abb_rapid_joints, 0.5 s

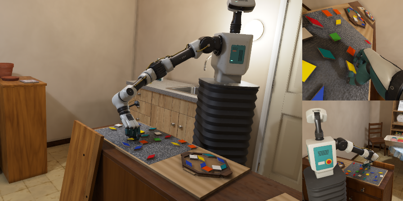R joints -3 60 53 106 -62 -86, 289 -607 20, 0 0 -100, 81 59 0, 20, tips 16 22 106, 17 71 108, 6 44 74, -10 40 66, -21 39 60. Torso joints 447. Base. Camera 1486 -641 496, -97 10 -21, 8 99 7
MoveAbsJ [-2.8,59.5,53.2,105.9,-61.7,-86.4], vmax, fine, tool0;
g_MoveTo 19.9;
Set_thumb [16.5,22.4,106.2];
Set_index [17.1,70.9,107.9];
Set_middle [6.0,43.7,74.3];
Set_ring [-9.6,40.3,65.8];
Set_little [-21.5,39.3,59.9];
Set_torso [447.1];
Set_base [0.0,0.0,0.0];

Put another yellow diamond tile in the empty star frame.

MoveAbsJ [-0.9,58.2,50.7,104.5,-62.5,-87.9], vmax, fine, tool0;
g_MoveTo 10.1;
Set_thumb [17.5,27.5,106.2];
Set_index [17.8,61.6,108.0];
Set_middle [6.0,43.7,74.4];
Set_ring [-9.6,40.3,65.3];
Set_little [-21.4,39.4,59.9];
Set_base [-0.2,0.0,0.0];
